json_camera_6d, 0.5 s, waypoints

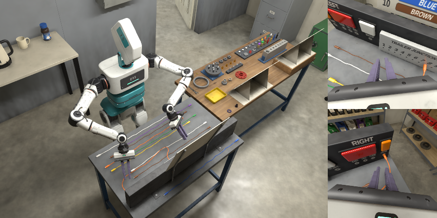R -232 434 1786, 12 98 14, -98 13 -11, 19. L 154 201 2023, 49 80 35, -34 55 -76, 19. Base. Camera 1716, 4 -67 -74
{"right": {"position": [-0.232, 0.434, 1.786], "rotation": [0.128, 0.122, -0.984, -0.985, 0.132, -0.112], "gripper": 0.019}, "left": {"position": [0.154, 0.201, 2.023], "rotation": [0.800, -0.256, -0.543, -0.344, 0.547, -0.763], "gripper": 0.019}, "base": [0.000, 0.000, 0.000]}

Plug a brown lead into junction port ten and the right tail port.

{"right": {"position": [-0.210, 0.399, 1.832], "rotation": [-0.327, 0.159, -0.932, -0.917, -0.292, 0.272], "gripper": 0.019}, "left": {"position": [0.281, 0.117, 2.120], "rotation": [0.837, -0.508, -0.204, 0.226, 0.660, -0.716], "gripper": 0.019}, "base": [0.000, 0.000, 0.000]}
